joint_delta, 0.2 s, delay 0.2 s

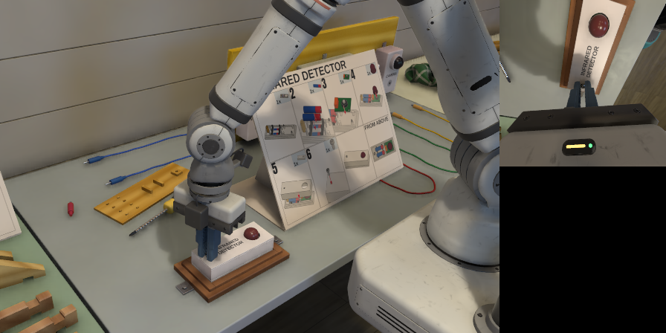R joints -51 30 120 0 31 124, 342 354 60, 0 0 -100, -95 -30 0, 8. Torso joints 502. Base. Camera -181 774 631, 62 -60 -51, -66 -74 6

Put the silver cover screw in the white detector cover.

R500498499501503671515 B500500500
